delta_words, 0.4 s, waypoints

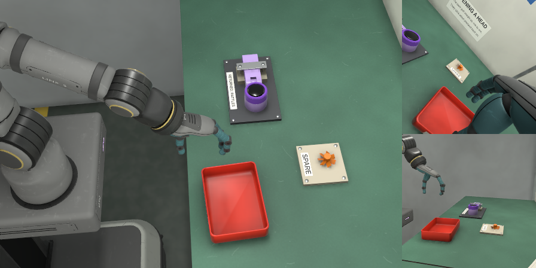R -54 817 572, 0 100 0, 100 0 5, 64, tips 13 1 105, 18 78 106, 3 78 105. Camera 979, -5 80 59, 100 7 0

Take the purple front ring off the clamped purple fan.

R right 47 down 28 away 97 tipright 1 close 13t500504500i500499500m500497500
